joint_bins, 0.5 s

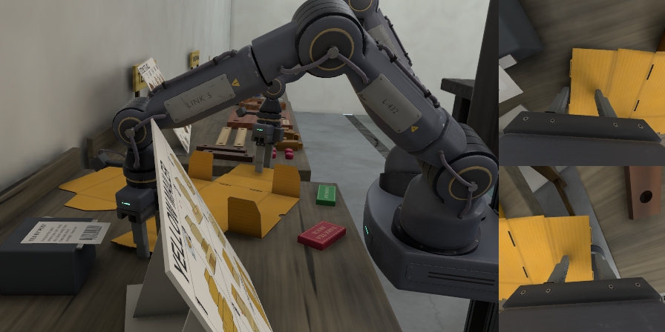R joints 4 30 3 107 -20 42 25, 453 -203 19, 3 14 -99, -22 -96 -15, 50. L joints 14 46 1 69 -14 65 -19, 570 316 21, -3 -15 -99, -22 -96 15, 50. Torso joints 415. Base. Camera 284 1014 394, 16 -94 -29, -98 -18 5

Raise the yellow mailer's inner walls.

126 122 135 124 138 137 127 117 125 121 132 129 135 138 130 116 128 128 128 128
